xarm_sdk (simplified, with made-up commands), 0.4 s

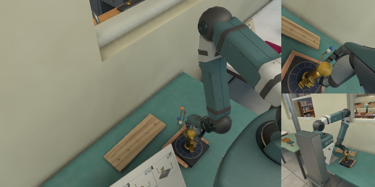R 358 -95 151, 0 0 -100, 94 -35 0, 27, tips 14 17 124, 17 73 125, 6 45 70. Base. Camera 94 458 1062, 49 -46 -74, -71 -71 -3
arm.set_servo_cartesian([357.8, -94.7, 150.8, -179.9, -0.1, 69.5])
arm.set_gripper_position(240)
arm.move_thumb(14.2, 16.7, 124.2)
arm.move_index(17.0, 72.7, 125.2)
arm.move_middle(6.5, 44.8, 70.0)
base.move(0.0, 0.0, 0.0)

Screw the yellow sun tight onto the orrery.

arm.set_servo_cartesian([357.9, -94.8, 150.7, -179.9, 0.0, 69.5])
arm.set_gripper_position(93)
arm.move_thumb(-2.0, 28.6, 124.5)
arm.move_index(32.2, 61.1, 124.5)
arm.move_middle(6.4, 44.8, 70.1)
base.move(0.2, 0.0, 0.0)
